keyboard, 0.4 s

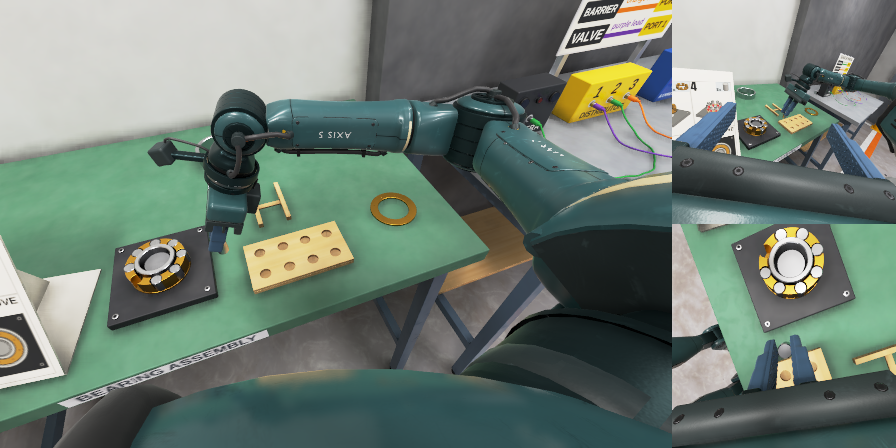R -191 388 323, -38 92 -9, -22 0 98, 17. L -405 187 -24, 41 7 91, 91 -3 -41, 110. Base. Head -31 48. Camera 496, 0 74 67, 100 0 0

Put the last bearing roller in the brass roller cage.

R> a76 f3 s19 q16 x8
